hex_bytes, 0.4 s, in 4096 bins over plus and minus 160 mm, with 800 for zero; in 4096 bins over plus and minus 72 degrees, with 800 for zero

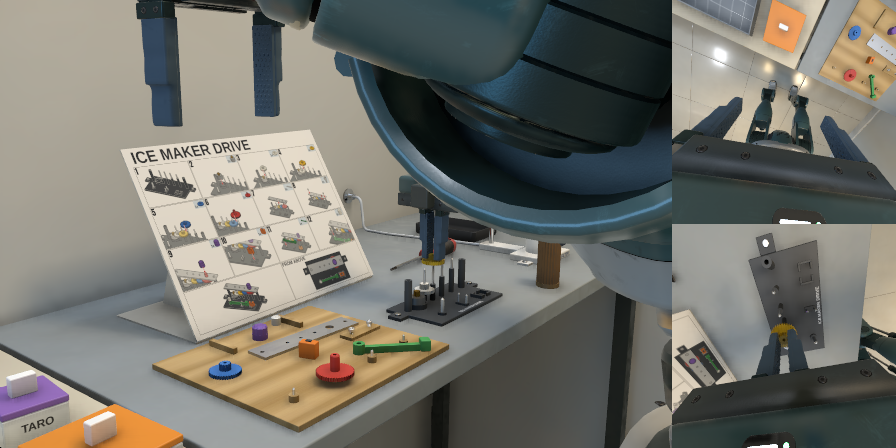R 155 288 1119, 0 100 0, 76 0 -65, 12. L -89 26 564, 0 100 0, 51 0 86, 110. Base. Camera 1226, 0 21 98, 100 1 0

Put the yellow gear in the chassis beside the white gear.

7FF80784F800800800FFF800800800800800800000800800800
